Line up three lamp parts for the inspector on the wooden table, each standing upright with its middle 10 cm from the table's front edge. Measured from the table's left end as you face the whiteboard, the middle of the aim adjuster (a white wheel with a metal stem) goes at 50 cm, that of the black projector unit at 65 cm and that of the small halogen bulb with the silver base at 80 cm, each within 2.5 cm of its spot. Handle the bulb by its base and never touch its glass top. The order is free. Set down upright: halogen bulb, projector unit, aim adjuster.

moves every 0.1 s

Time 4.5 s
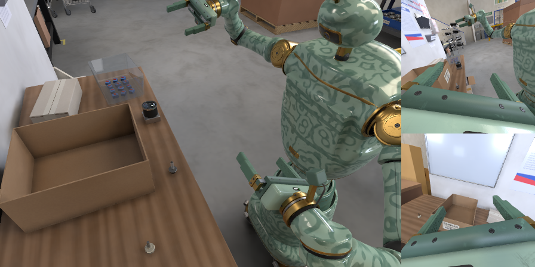C543 R480575472418508444445462574110e546618552 L535611349468507594587543526110e612646305

hold
R501499500 L496503499500498499500
L490509497499495496494
L482517495498492493500
L474524493498488491489
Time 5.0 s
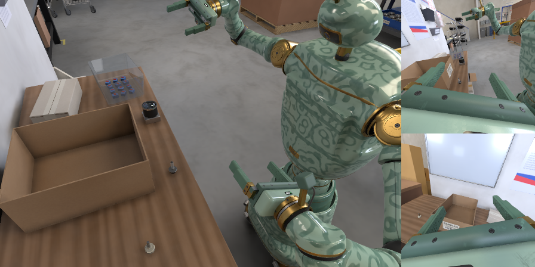C543 R480575471418508444445462574110e546618552 L529616347460512591587537533093e613646305

L470528492497486489500
L470529492497485489489
L470529491497485489500
L470529491497485489488
R500500500 L469529490497485489500
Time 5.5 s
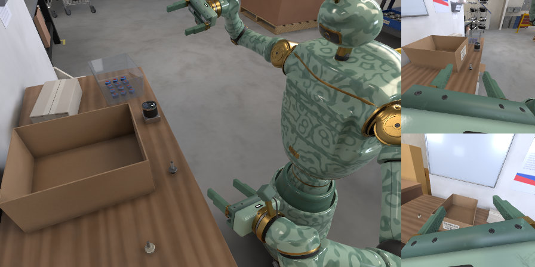C543 R480575471418508444445462574110e546618552 L512633343441527576581521555070e611647306

L470529490497485489489
L470529490497485489500
L471529491497485488489
L471529490496485488500
L471529490496485489496
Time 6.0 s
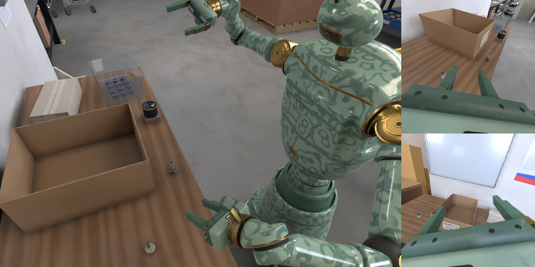C543 R480575471418509444445462574110e546618552 L496649337431545557567509574044e604646308

L471529490497484489500e481501510
L472529490497484489500e478501511
L472529490497485489500
L472529490497485489500
L473528490497485489500
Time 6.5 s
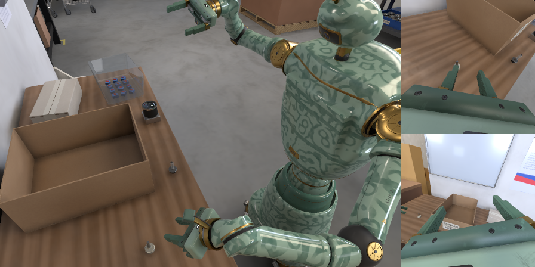C543 R479575471418509444445462574110e546618552 L480666332430562534545501589044e592646314

L475527490497486489500
L479522492497489491500
L485515495497492494500
L492508497498495497500
hold
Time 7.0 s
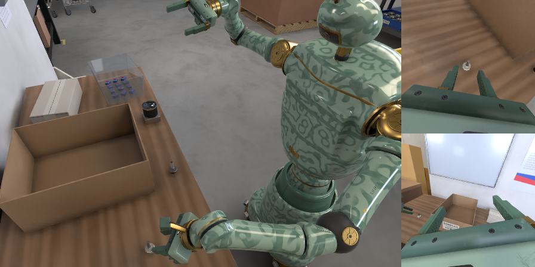C543 R479575471418509444445462574110e546618552 L472675329434572521531500595044e581643321

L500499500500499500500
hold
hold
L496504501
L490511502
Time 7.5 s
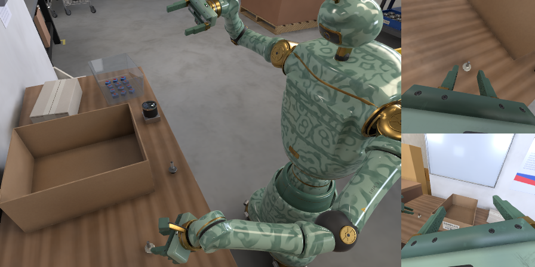C543 R480575471418508444445462574110e546618552 L471677329434572521530500595044e580643322

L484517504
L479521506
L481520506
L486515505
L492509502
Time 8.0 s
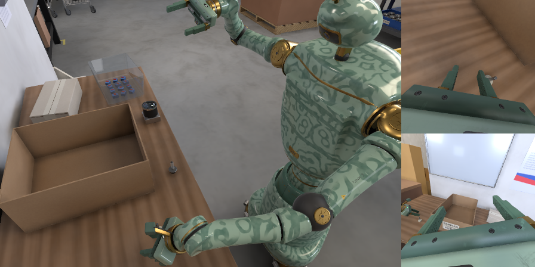C543 R479575471418509444445462574110e546618552 L462686332434572521531500595044e570641333

hold
hold
hold
L501499501
L506496508
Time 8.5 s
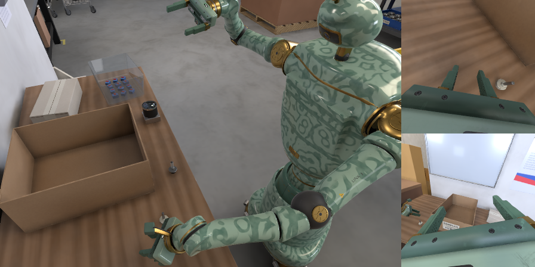C543 R479575471418508444445462574110e546618552 L462687332434572521530500595044e569640334

L514492517500500499500
L523488527
L527486535e524517483
L518496536500500499500
L504507532
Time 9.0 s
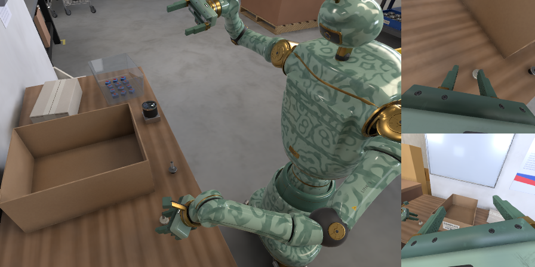C543 R480575471418508444445462574110e546618552 L471683348434573520530501596044e579648327

L494513521
L491512510
R501499500 L494507503
hold
hold
hold
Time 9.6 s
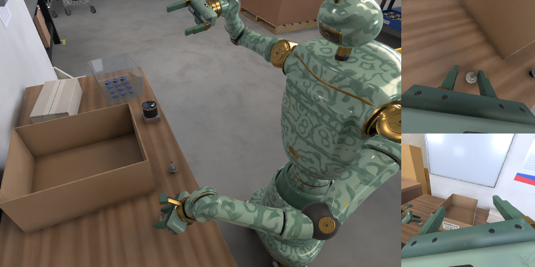C543 R480575472418508444445462574110e546618552 L468687352435573520530500595044e576650332

L501500501
L501500502500500500460
L501500502500500500460
L500500501500500500460
L500500500500500500489
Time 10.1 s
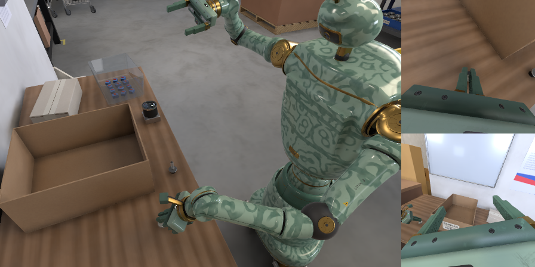C543 R480575472418508444445462574110e546618552 L468687353435573520530500595006e576650332

hold
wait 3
L501489500
L501479500
L501477500
L501480500
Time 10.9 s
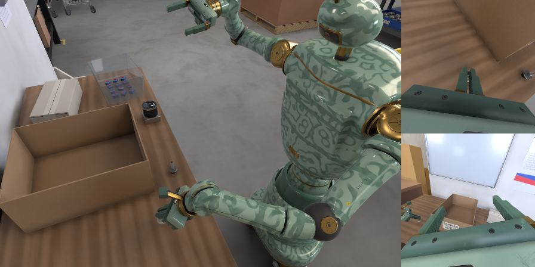C543 R480575472418508444445462574110e546618552 L468679353435573520530500595006e576647330

L500488501
hold
hold
hold
L502500512
L503500526
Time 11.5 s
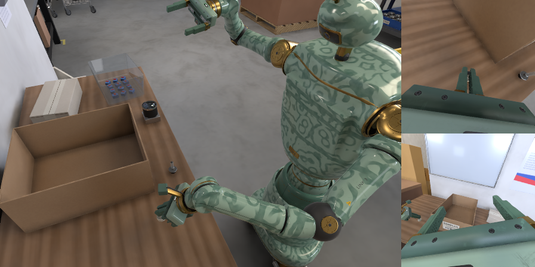C543 R480575471418509444445462574110e546618552 L468678355435573520530500595006e575646330

L503499541
L504499550e492500512
L505503555e490495511
L505507552e488494512
L504515539501501500500e492499512
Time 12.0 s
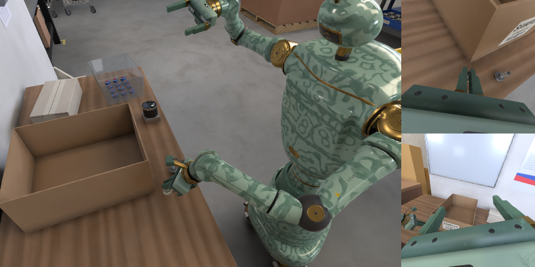C543 R480575472418509444445462574110e546618552 L470679381434573520529501596006e570646336

L502521524e497506512
L502520511
L501514504500500500500
hold
L501503499
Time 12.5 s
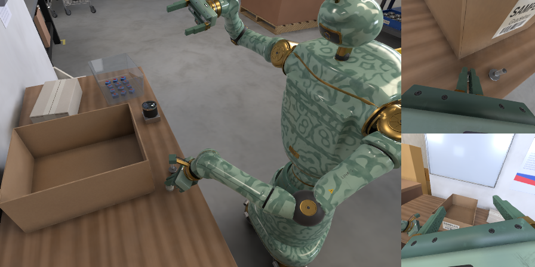C543 R480575472418508444445462574110e546618552 L471687388434572521530500595006e570648340

hold
hold
L500500500500500500500
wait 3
L500500500500500500524
hold
hold
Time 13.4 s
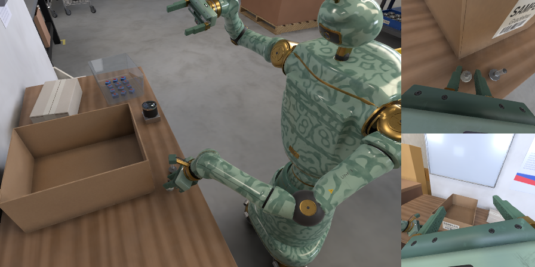C543 R479575472418508444445462574110e546618552 L470687388434572521530500595030e570648340

hold
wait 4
L501499499
hold
L501499500500500499500
hold
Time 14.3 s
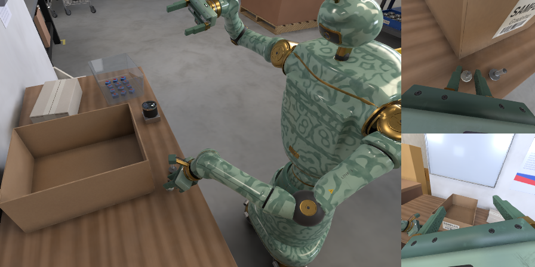C543 R480575472418508444445462574110e546618552 L471687387435573521530500595030e570648340

hold
R500509495501499498500 L507494498
R500521488502498495496 L514488496
R500533481503498493500 L522479493
R500542477504497491492 L528471491500500500504
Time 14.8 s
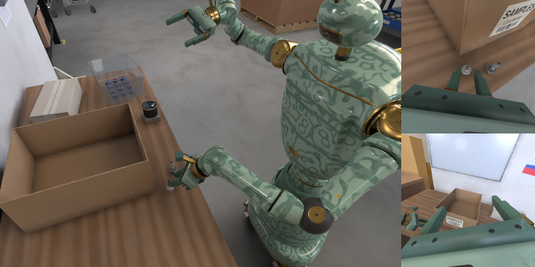C543 R479586465421517442440464571098e546618552 L478680385434573521530500595030e572647334

R500545474504496490500 L531467489
R499546474504497490491e512448506 L532466488500500500537
R499546475505497490500e512429501 L533469484
R501547475505496489492e499439489 L533473479500500500534
R500548472505495489500 L529481475
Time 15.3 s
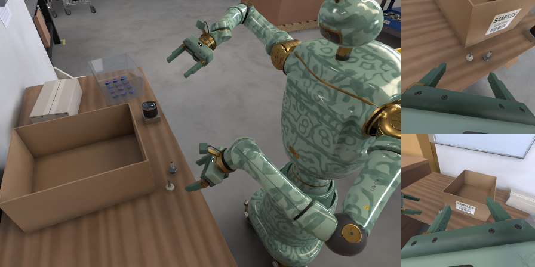C543 R479612452430537439429471564081e549593552 L495664376434572520529500596098e582640318

R499547472504496489492 L524486475500501499512
R500548473504496489500 L519492479
R501547473504495490492 L512495485500500500500
R501547473504496490500 L506498492
R500546474504496490497
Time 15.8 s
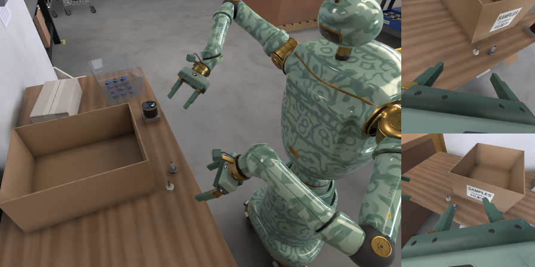C543 R479638437444555438420481557062e533583537 L502661368434572520530500595109e592637310

R500546474504496490500
R500546474504496489500
R501546474504496489500
R501545474504496490500e474506458
R500543475504496491500e477507457
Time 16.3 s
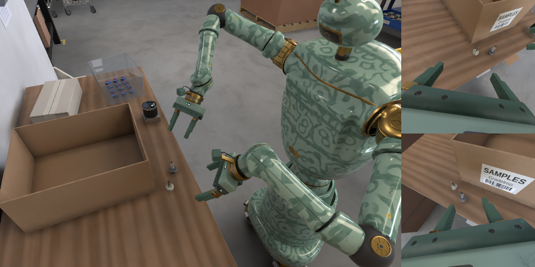C543 R479664423461570440413494549062e517585517 L502661368434573520530500595109e592637310

R500539478504497491500e481509460
R501529483503498493500
R501518488501498496500
R501509494500499498500
hold
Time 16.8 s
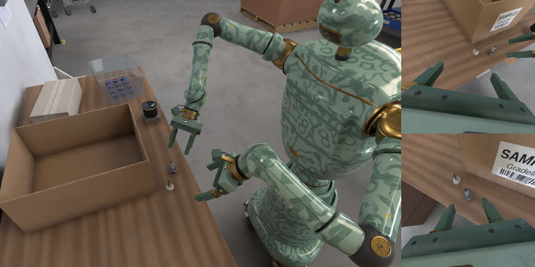C543 R479676416470575442411500546062e511589503 L502661368434573520530500595109e591637310

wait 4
R500499501
R501498501
hold
hold
R500500500
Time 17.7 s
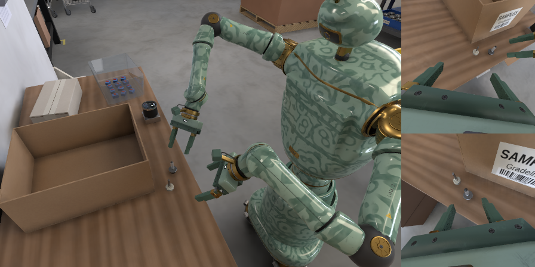C543 R479676417470575442411500546062e511589503 L502661368434573521530500595109e591637310

R500501499
R499505496
R497510491
R494517485
R492523482
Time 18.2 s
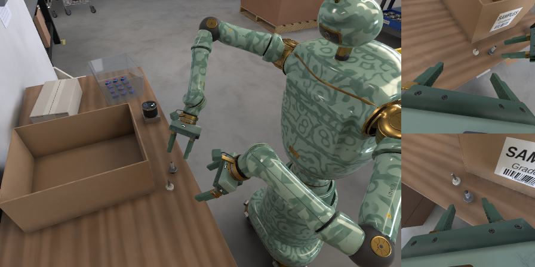C543 R478680413470575442411500546062e509593499 L502661368434573520530500595109e591637310

R492523483
R494515488e495520489
R498506494e498512498
Re500503502
R500499501
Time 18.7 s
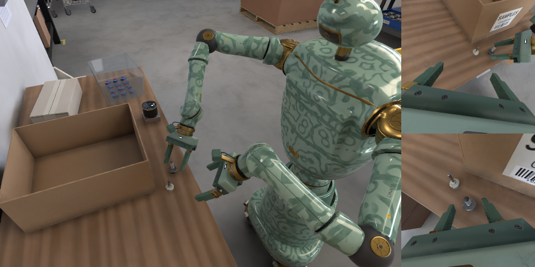C543 R475688407470575442411500546062e507601494 L502661368434573521530500595109e591637310

hold
hold
hold
R501498500
Re499500501 L501498500e497502499
Re498502502 Le495505497
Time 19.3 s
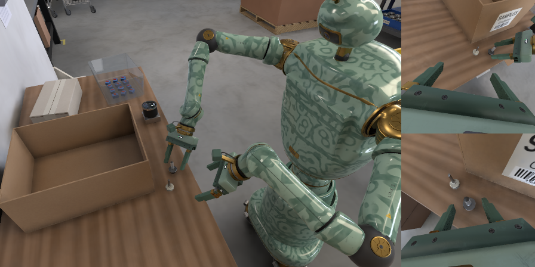C543 R475687407470575442411500546062e507601494 L502660368434573520530500595109e591638310

R500499500e498503503 Le493507496
Re498502503 Le492507496
Re498502503 L501499501e492508496
R501499500e498503503 Le492508496
R500500500e498503502 L500500500e493507497
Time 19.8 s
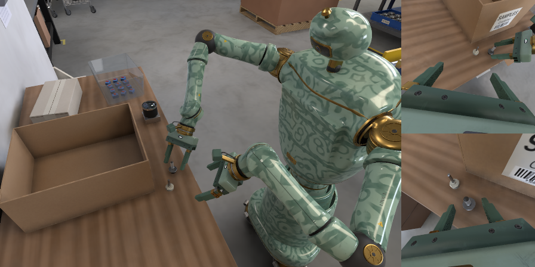C543 R475687407469575442411500546062e505603496 L502661368434573520530500595109e587642308

R500501500e499502501 L500500500e496504498
R501499500 Le498501499
hold
hold
hold
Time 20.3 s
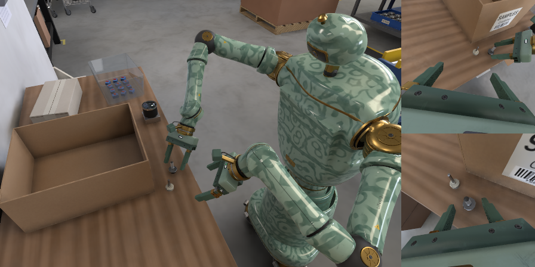C543 R475687407470575442411500546062e505603496 L502661368434573521530500595109e586643307

R498505498501500500500
R497509495
R497509494
R497507495
R499504497
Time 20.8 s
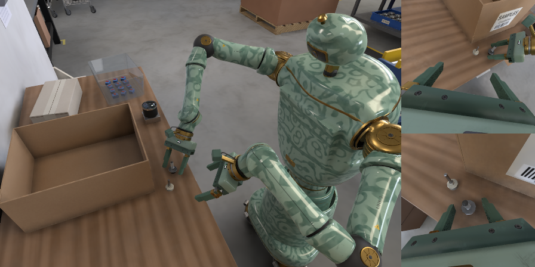C543 R473692405470576442411500546062e504606493 L502661368434573521530500595109e586643307

hold
hold
hold
R500499500500500500466
hold
hold
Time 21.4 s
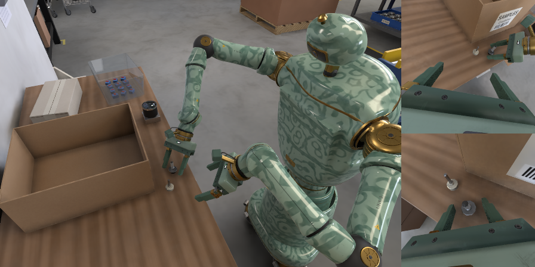C543 R473692405470576442411500546062e504606492 L502661368434573521530500595109e586643307

hold
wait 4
R501499500500500500495
hold
hold
R501489500e502493503
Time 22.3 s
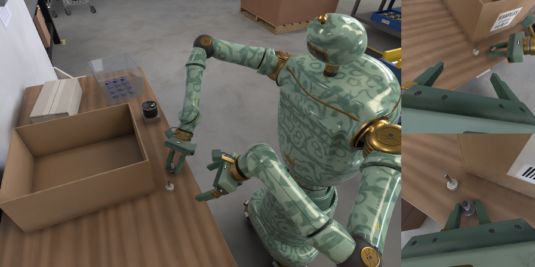C543 R473691405470576442411500546032e504606492 L502661368434573521530500595109e586643307

R501480500e504486504
R501477500e505482502
R500480500e504486501
R500489500
hold
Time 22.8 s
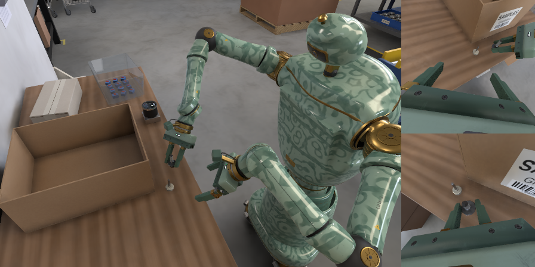C543 R473682405470576442411500546032e506599494 L502661368434573521530500595109e586643307

hold
hold
R494499511500504500500
R487499522500508500500
R479499535500513500500
R474499543500517500500
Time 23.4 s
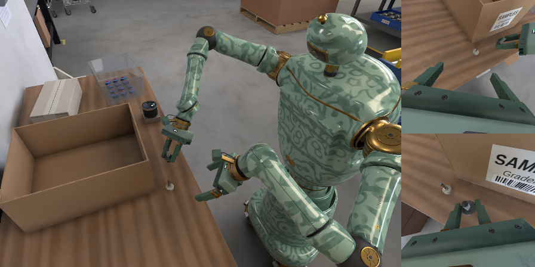C543 R469682411465576445415500553032e507601501 L502661368434573521530500595109e586643307

R472499547500519500500
R472499548500520501500
R472499548500520501500
R472500548500519500500
R472502548500519500500
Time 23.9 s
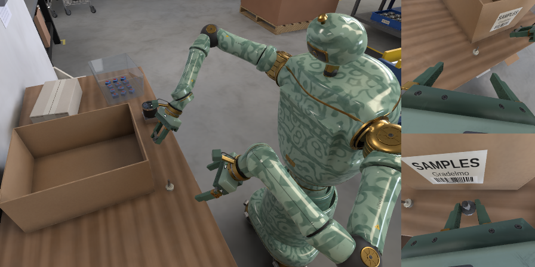C543 R452682439447576462443500582032e511604515 L502661368434573521530500595109e586643307

R474506545501518500500
R481515535501513500500
R488521522500508501500
R494519511500504501500
R499513503
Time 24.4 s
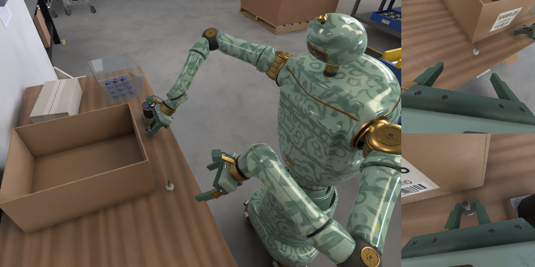C543 R442690455440576475462500592032e511610519 L502661368434573521530500595109e586643307

R501506499
hold
hold
R501501500500500500520
hold
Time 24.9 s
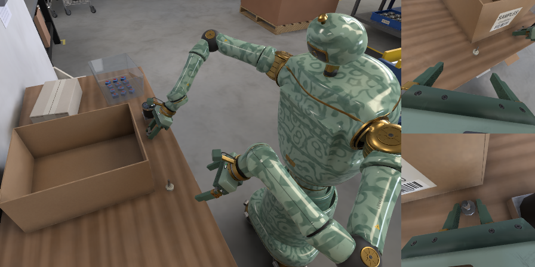C543 R443692455439575475462500592051e511611519 L502661368434573521530500595109e586643307

hold
hold
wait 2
R506491502
R513482506
R521473511500499500500
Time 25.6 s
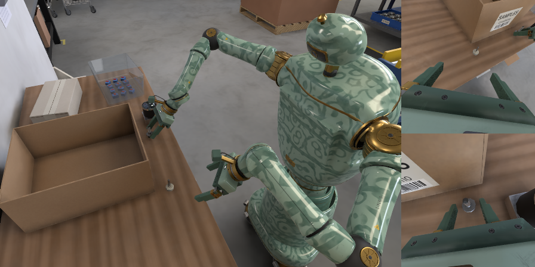C543 R445688456439575475462500592052e513609522 L502661368434573521530500595109e586643307

R525467516500497499505
R525464521500494499500
R523465526500492500529
R517468533500490500500
R510473539500490499525
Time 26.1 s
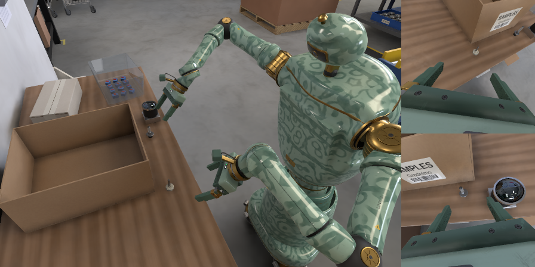C543 R457670469442575468451499587083e531606542 L502661368434572521530500595109e586643307

R500482542500490499500
R492490543500489500500
R486498541500490500500
R484503536500491500500
R485504527500493500500
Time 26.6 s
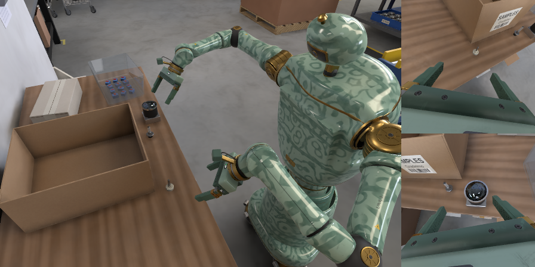C543 R453665489449575458436500577108e542620551 L502661368434573521530500595109e586643307

R489503518500496500500
R495501509
R499500503
hold
hold
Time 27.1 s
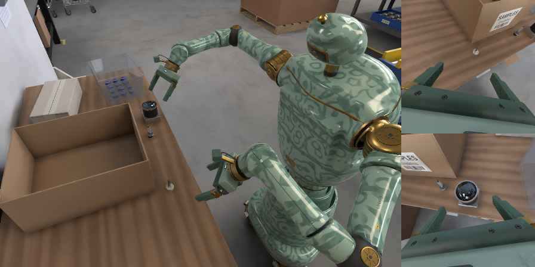C543 R449667496451575455432500574108e541618551 L502661368434573521530500595109e586643307

R497505496
R492512491
R487519486501500500500
R484524483
R484525483
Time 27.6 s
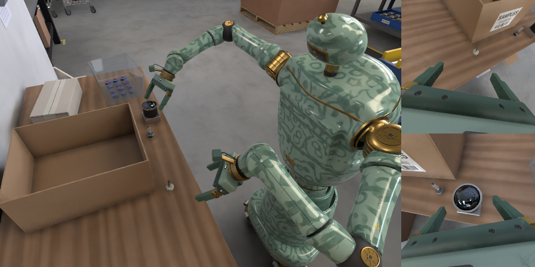C543 R443676489452576456432500574108e533610544 L502661368434573520530500595109e586643307

R485522486
R489516490
R493511493
R497505496
hold
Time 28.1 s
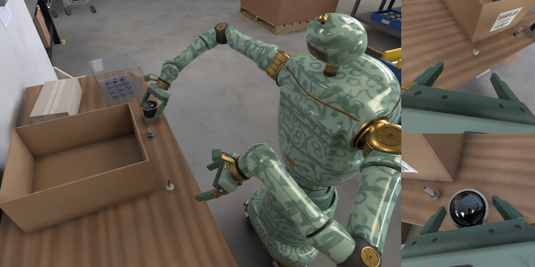C543 R439683485451576456433500574108e524610537 L502661368434573521530500595109e586643307

hold
R500499501
hold
hold
R501499500500499500460
R501499500500499500460
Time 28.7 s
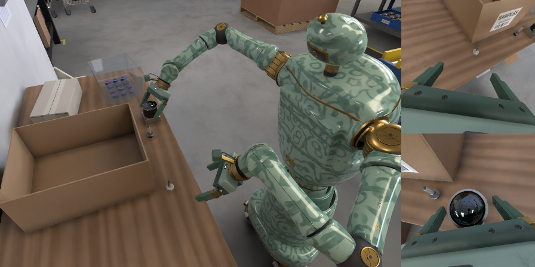C543 R439683485452576456432500573096e525610537 L502661368434573521530500595109e586643307

R500499500500500500460
R500500500500500500484
hold
hold
R501489500
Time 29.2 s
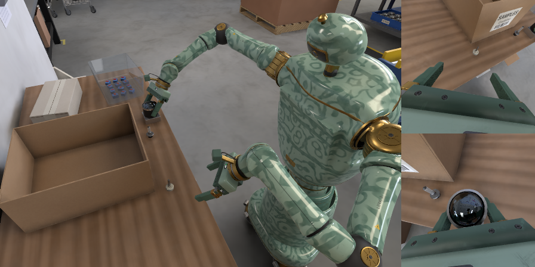C543 R439683485452576456432500573066e524611537 L502661368434573521530500595109e586643307

R501479500
R501475499
R501478500
R500486500
hold
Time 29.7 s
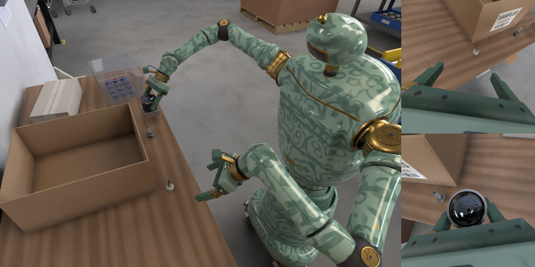C543 R439674485452576456432500573066e527607538 L502661368434573521530500595109e586643307

hold
R510498493
R521498485
R531497476
R539498470e509482502
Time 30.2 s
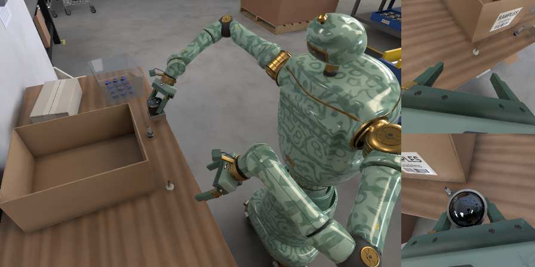C543 R449674477452575456432499573066e529603539 L502661368434573521530500595109e586643307

R543498467500500500500e507481499
R543499465e503486497
R538499461
R529499456
R513499451
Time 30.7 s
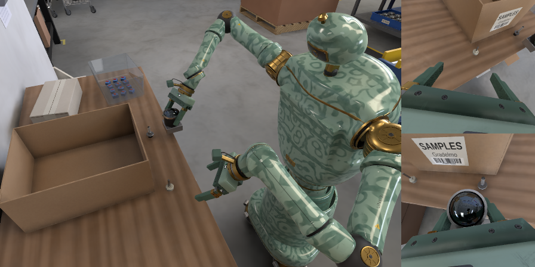C543 R468674456452576456432499573066e528597536 L502661368434573520530500595109e586643307

R498498448
R488498447
R483499448499500501500
R481502450
R482506454
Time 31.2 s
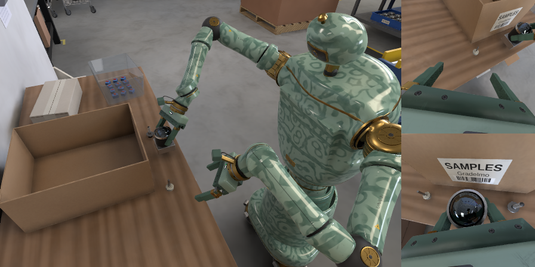C543 R460675428452576456432500573066e512595511 L502661368434573520530500595109e586643307

R487513466
R493518480
R496516493
R498511499
R499504501
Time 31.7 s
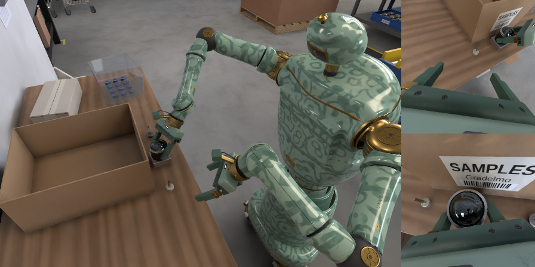C543 R458683419452575455432500573066e506602500 L502661368434573521530500595109e586643307

hold
hold
R500499500500500500500
hold
hold
hold
R501498500
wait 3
R500498501500500500524
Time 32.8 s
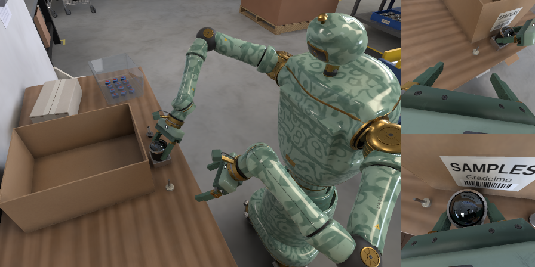C543 R458683419452575455432500573066e506602500 L502661368434573521530500595109e586643307

R500499500
hold
hold
R501500501
hold
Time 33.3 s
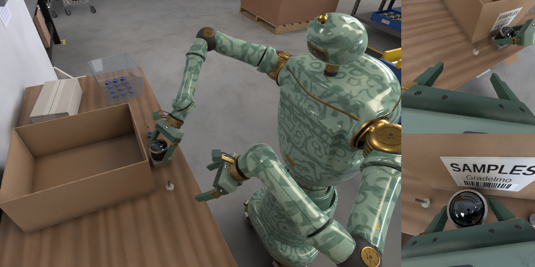C543 R458683419452575455432500573090e506602500 L502661368434573521530500595109e586643307

hold
R501499501
R504494505
R509487510
R516478515
R520469519500500500507
